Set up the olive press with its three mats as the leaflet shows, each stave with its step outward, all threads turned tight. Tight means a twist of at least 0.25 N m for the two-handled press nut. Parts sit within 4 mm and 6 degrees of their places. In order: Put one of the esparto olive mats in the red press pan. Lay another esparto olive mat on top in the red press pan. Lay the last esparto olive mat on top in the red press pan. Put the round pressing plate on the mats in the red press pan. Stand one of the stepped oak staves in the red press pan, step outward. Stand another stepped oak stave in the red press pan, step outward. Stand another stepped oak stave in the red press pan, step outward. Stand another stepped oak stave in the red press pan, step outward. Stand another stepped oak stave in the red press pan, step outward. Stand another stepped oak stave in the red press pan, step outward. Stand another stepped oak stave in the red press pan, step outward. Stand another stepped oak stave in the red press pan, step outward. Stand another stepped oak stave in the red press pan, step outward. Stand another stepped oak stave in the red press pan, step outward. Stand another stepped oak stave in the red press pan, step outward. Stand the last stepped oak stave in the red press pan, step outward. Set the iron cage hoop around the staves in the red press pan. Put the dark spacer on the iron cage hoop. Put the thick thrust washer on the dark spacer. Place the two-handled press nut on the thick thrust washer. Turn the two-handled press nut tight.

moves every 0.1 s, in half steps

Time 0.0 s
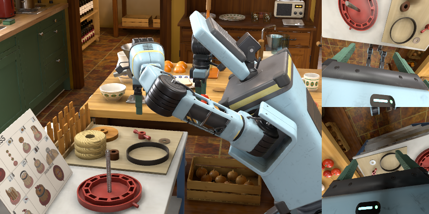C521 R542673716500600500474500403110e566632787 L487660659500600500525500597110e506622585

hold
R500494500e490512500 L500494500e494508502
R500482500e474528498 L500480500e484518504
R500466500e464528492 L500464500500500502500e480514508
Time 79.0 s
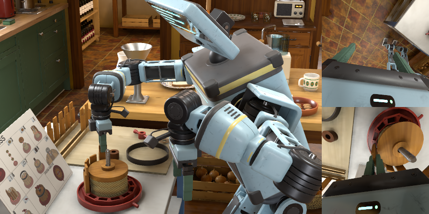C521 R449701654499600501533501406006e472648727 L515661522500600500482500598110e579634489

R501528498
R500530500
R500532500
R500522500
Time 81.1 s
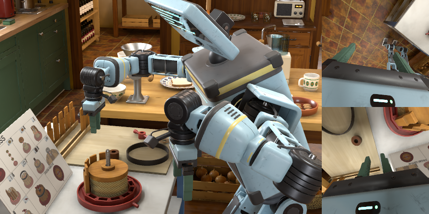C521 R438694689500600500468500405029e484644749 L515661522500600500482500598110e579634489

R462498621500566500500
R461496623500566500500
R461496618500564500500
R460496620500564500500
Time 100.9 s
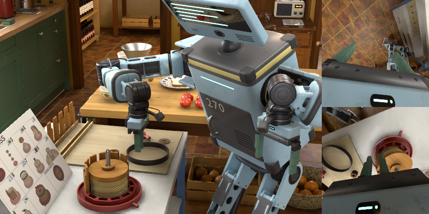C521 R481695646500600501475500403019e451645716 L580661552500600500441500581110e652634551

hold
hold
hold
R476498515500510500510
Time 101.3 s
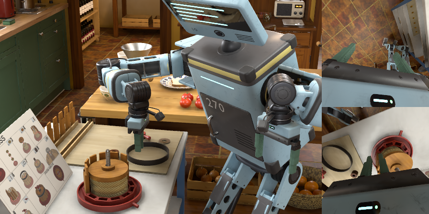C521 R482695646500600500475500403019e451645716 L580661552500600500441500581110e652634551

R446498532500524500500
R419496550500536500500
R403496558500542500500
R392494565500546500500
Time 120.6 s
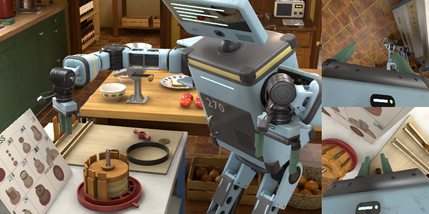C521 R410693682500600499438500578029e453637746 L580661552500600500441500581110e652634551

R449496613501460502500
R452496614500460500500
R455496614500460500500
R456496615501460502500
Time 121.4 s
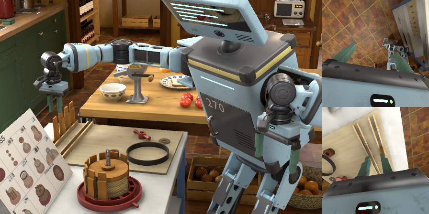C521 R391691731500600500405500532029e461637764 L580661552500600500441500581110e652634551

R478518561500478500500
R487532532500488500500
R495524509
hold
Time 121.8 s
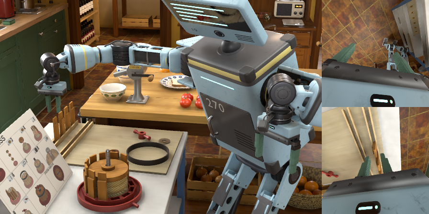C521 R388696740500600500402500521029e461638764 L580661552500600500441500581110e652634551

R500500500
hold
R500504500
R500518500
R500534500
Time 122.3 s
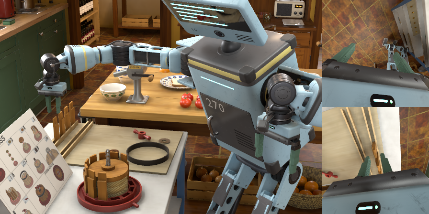C521 R388698740500600500402500522029e461639764 L580661552500600500441500581110e652634551

R500542500
R500540500
R502534499
R500530500
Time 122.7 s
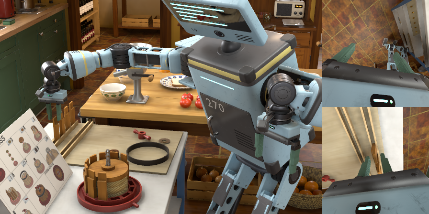C521 R388706740500600500402500522029e461641763 L580661552500600500441500581110e652634551

R500518500
R500506500
hold
R501500502500500500470
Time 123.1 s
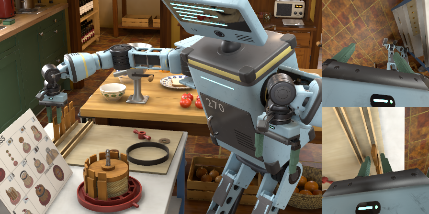C521 R388708740500600500402500522029e460642763 L580661552500600500441500581110e652634551

hold
hold
hold
hold
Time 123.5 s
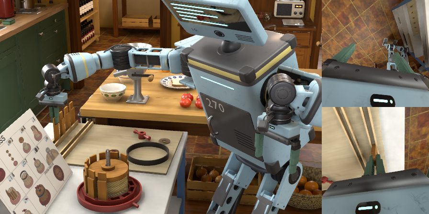C521 R388708740500600500402500521006e461642763 L580661552500600500441500581110e652634551

hold
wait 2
R500470500
R502442493
R513434466500508500500
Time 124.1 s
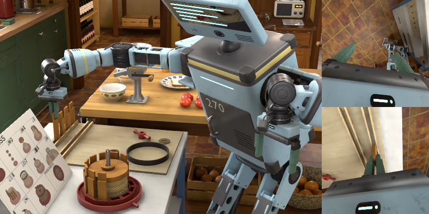C521 R389701739500600500403500522006e461640764 L580661552500600500441500581110e652634551

R527442433500514500500
R538452403500520500500
R545458389499524498500e490482482
R547460382499524498500
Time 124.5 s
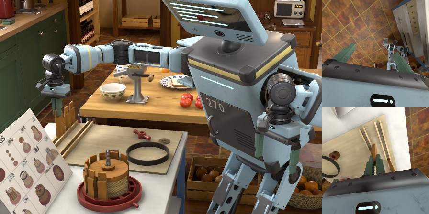C521 R397690718499600500407500537006e460637763 L580660552500600500441500581110e652634551

R549460381499524498500
R549464381500524497500
R547462382500526500500
R547460382500526500500
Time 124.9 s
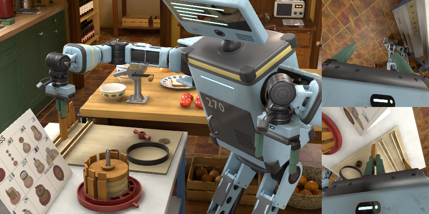C521 R407682692499600500416499554006e456635753 L580661552500600500441500581110e652633551

R548462384499524498500e478480430
R547462382499524498500e480478423
R547462382500524500500e484476419
R550466385500526500500
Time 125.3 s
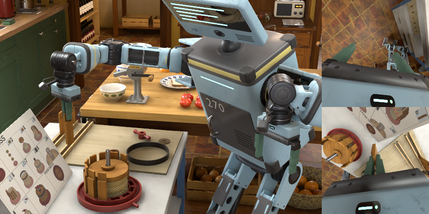C521 R417674667500600500426500568006e452630737 L580661552500600500441500581110e652634551

R552464385500526500500
R558472386499526498500
R564474386499524498500
R569482392500524500500
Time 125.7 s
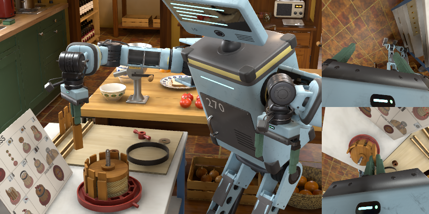C521 R430668643500600500440500580006e451627717 L580661552500600500441500581110e652633551

R577488396500526500500
R588500403500526500500
R594510413498524501500
R602520419500524500500e521498432
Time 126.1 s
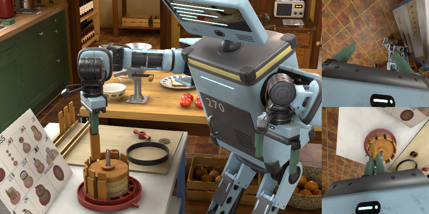C521 R449669622499600500457500590006e455625700 L580661552500600500441500581110e652633551

R603530429499522498500
R577556448499516498500
R544582471500510500500
R518594490
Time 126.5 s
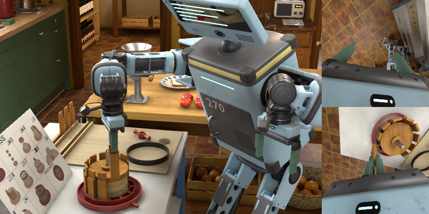C521 R463682613499600500466499594006e458630689 L580661552500600500441500581110e652634551

R503594500
R497576505
R498558507
R498532504
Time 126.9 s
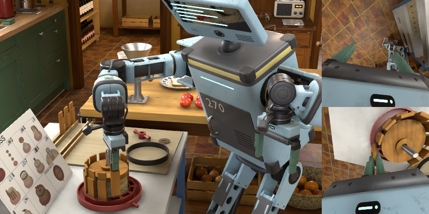C521 R463697614500600500466500594006e458638690 L580661552500600500441500581110e652634551

hold
hold
hold
R496506508
R494512515500502500500
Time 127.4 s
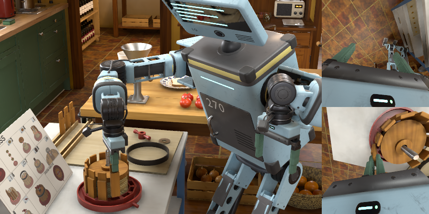C521 R462699615499600500466500594006e457639691 L580661552500600500441500581110e652634551

R494516515
R496518511
R500520506502500499500
R500522503
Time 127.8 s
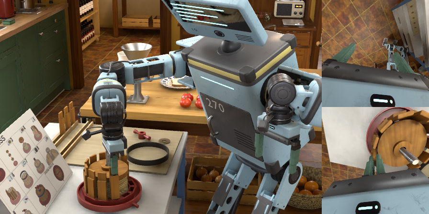C521 R461703617500600501467499594006e456641693 L580661552500600500441500581110e652634551

R500526500
R500528500
R500518500
R500506500
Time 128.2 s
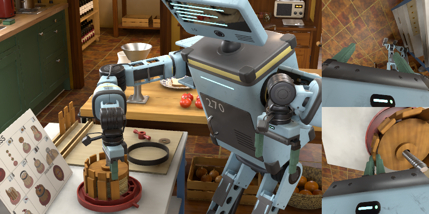C521 R461707617500600501467499594006e457644692 L580661552500600500441500581110e652634551

hold
hold
R500500500500500500513
hold
hold
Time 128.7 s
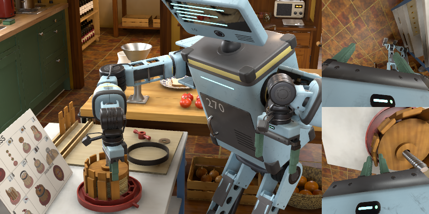C521 R461707617500600501467499594019e457644692 L580661552500600500441500581110e652634551

hold
R500484500
R500456500
R485432504500498500510
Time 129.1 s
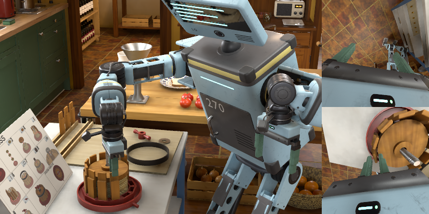C521 R461701617500600501467499594019e456642693 L580661552500600500441500581110e652634551

R459422514500494500500
R432424528500490500500
R411432543500486500500
R408450564500482500500
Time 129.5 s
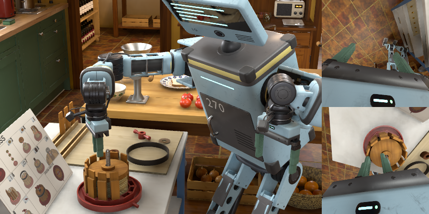C521 R446686624500600500459500591029e454634699 L580661552500600500441500581110e652634551

R416466586500478500500
R427482606500476500500e483488598
R436492614500476500500e488492604
R443498619500476500500
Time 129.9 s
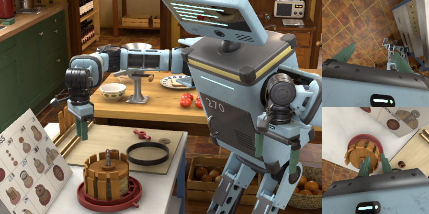C521 R431682647500600500444500583029e451632718 L580661552500600500441500581110e652634551

R449504619500474500500
R450508621501474502500
R453510621501476502500
R455510624500476500500
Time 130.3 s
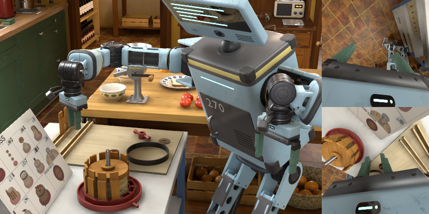C521 R421684673499600500429500571029e452634740 L580661552500600500441500581110e652634551

R457510623500476500500
R455512624500476500500e528502583
R454512622500476500500e529500572
R456510621500476500500e531502565
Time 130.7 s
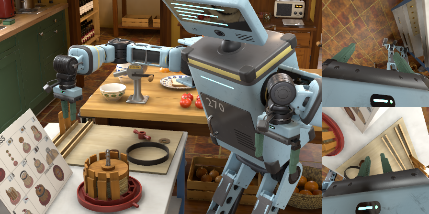C521 R411686699500600499418500557029e458635758 L580660552500600500441500581110e652633551

R455512624501476502500
R456512621501476502500
R456512621500474500500
R454510622500474500500
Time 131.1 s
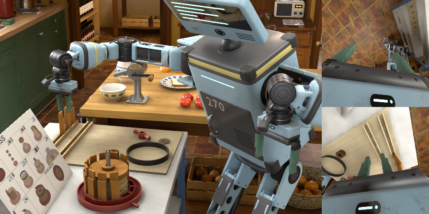C521 R402689726500600499409500541029e464636769 L580661552500600500441500581110e653633551

R454510622501476502500
R457510620501476502500
R461512609501478502500
R470520585501482502500
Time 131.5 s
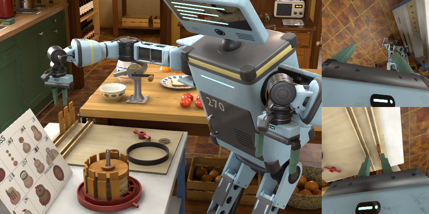C521 R393691751500600499403500525029e467637773 L580661552500600500441500581110e653633551

R482532550501490502500
R491532521501496502500
R497518505
hold
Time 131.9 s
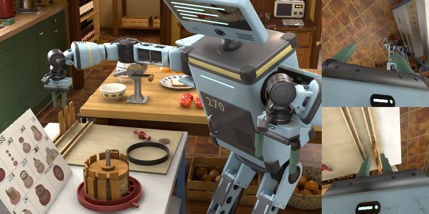C521 R391696755500600500402500522029e466638773 L580661552500600500441500581110e653633551

hold
R499518498
R499536498
R500542500500498497500
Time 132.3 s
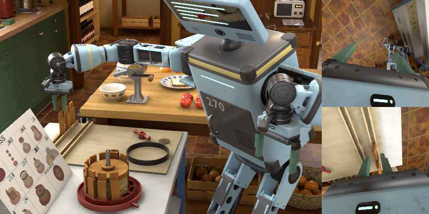C521 R391701755500600500402500522029e466639772 L580661552500600500441500581110e653633551

R500536500
R500534500500500500500
R500530500
R500518500
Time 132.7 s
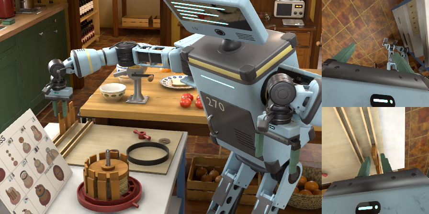C521 R391708755500600500402500522029e465641771 L580661552500600500441500581110e653633551

hold
hold
R500500500500500500470
hold
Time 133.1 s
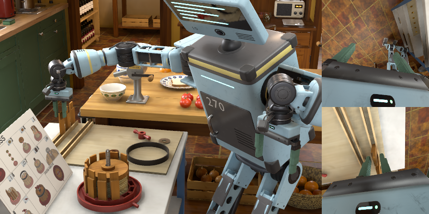C521 R391708755500600500402500522018e465641771 L580661552500600500441500581110e653633551

hold
hold
hold
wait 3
R500470500
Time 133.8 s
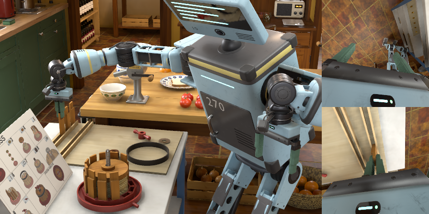C521 R391708755500600500402500522006e465641771 L580661552500600500441500581110e653633551

R503444495
R521436472500502500500
R540446445500506500500
R556452421500510500500
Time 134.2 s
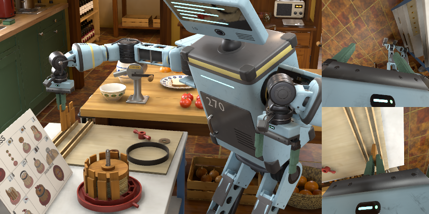C521 R395696749500600500403500524006e468638775 L580661552500600500441500581110e653633551

R566462408499510498500
R573464400499510498500
R574466399500512497500e497488500
R573466397499512498500e492488491
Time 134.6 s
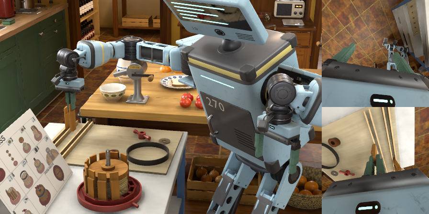C521 R410688729499600500405499531006e470636777 L580661552500600500441500581110e652633551

R573464397499510498500e485490482
R574462396499510498500
R574466398500512497500
R573466400500512497500
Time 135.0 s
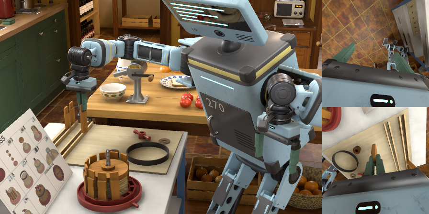C521 R425680707499600500408499539006e466634772 L580661552500600500441500581110e652634551

R573466397499510498500
R573466397499510498500e464482436
R573466397499512498500e464478426
R571468395502512499500e465476417
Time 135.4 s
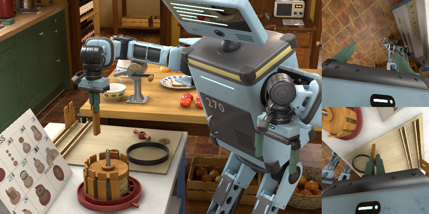C521 R441673685500600500411500546006e458631759 L580661552500600500441500581110e652634551

R569472395500510500500e468474409
R567476394500510500500
R566482392499512498500
R562486390499512498500
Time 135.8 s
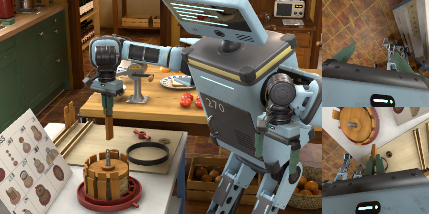C521 R455668662500600500416500554006e452626737 L580661552500600500441500581110e652634551

R559492387500512500500
R555502386500510500500
R550512382500510500500e510490382
R544522382499512498500e519496382
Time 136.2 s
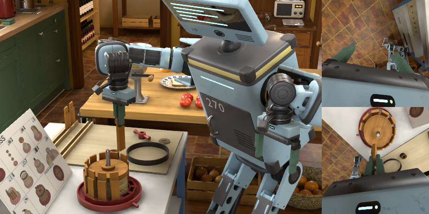C521 R467668637500600501420500560006e452624711 L580661552500600500441500581110e652634551

R537530388497512500500e523508394
R525558421e518524425
R514584457498504501500
R501596486
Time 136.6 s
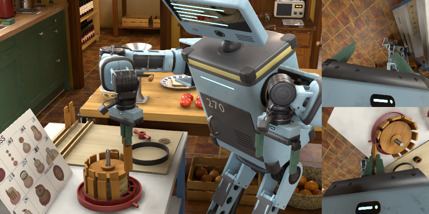C521 R473680620500600501424500565006e456628695 L580661552500600500441500581110e652634551

R497592497
R495576504
R495556504
R495530504
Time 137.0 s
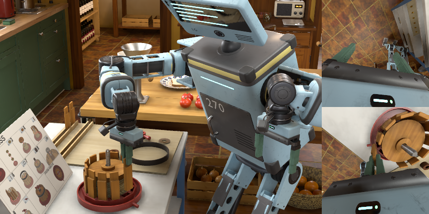C521 R472696620500600500424500565006e456637694 L580661552500600500441500581110e652634551

R498510501
hold
R501500502
R500500503
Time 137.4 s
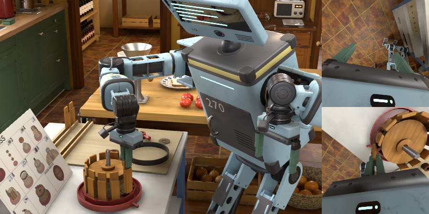C521 R472698620500600500424500565006e456637695 L580661552500600500441500581110e652634551

R492506506
R486512512
R486516512
R491518508
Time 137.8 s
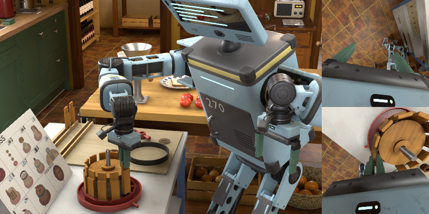C521 R470700622500600500424500565006e455638697 L580661552500600500441500581110e652634551

R495522504
R498524501
R500526500
R500528500
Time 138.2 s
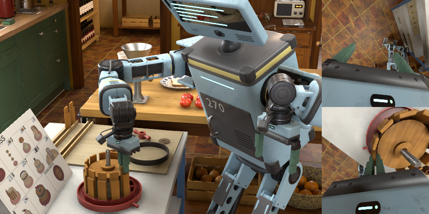C521 R470705623500600500424500565006e455641697 L580661552500600500441500581110e652634551

R500520500
hold
hold
R500500500500500500513
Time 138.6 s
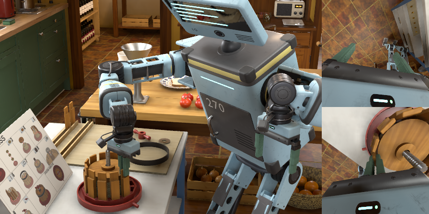C521 R470707623500600500424500565006e455642697 L580661552500600500441500581110e652634551

hold
hold
hold
R500484500
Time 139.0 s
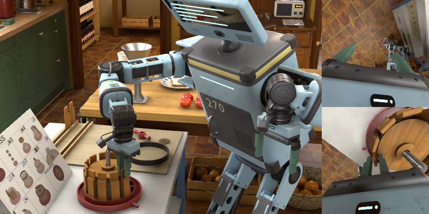C521 R470707623500600500424500565019e455642697 L580661552500600500441500581110e652634551

R500458500
R504442517500498500510
R511446548500496500500
R516462581500494500500
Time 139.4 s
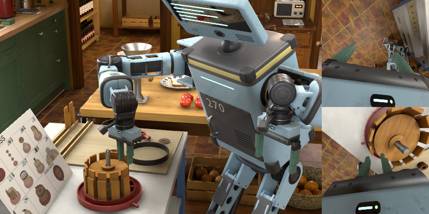C521 R471696629500600500423500564029e453637702 L580661552500600500441500581110e652634551

R512482607500492500500e482482596
R497494618502492499500
R475498620502490499500
R459498619502490499500
